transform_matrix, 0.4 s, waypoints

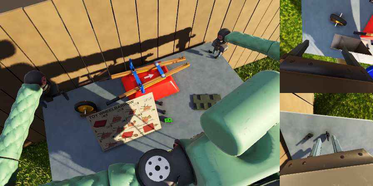R 804 -578 47, 0 0 -100, -95 -32 0, 34. L 628 601 403, 0 0 -100, 0 -100 0, 110. Base. Camera -5 283 1303, 49 -11 -87, -35 -93 -8
right matrix: 0.323 -0.947 -0.001 0.804 -0.947 -0.323 -0.003 -0.578 0.002 0.002 -1.000 0.047; gripper: 0.034
left matrix: 1.000 0.000 -0.002 0.628 0.000 -1.000 0.000 0.601 -0.002 0.000 -1.000 0.403; gripper: 0.110
base: 0.000 0.000 0.000

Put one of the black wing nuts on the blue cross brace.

right matrix: 0.305 -0.952 -0.001 0.801 -0.952 -0.305 -0.003 -0.580 0.003 0.002 -1.000 0.014
left matrix: 1.000 0.000 -0.001 0.628 0.000 -1.000 0.001 0.601 -0.001 -0.001 -1.000 0.404
